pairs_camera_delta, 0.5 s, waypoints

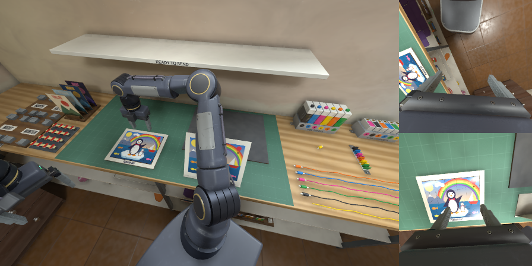R -280 -30 716, 0 66 75, 98 15 -13, 70. L -425 188 412, 0 66 75, -60 60 -53, 110. Base. Head -53 49. Camera 674, 0 -66 -75

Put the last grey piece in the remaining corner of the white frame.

done
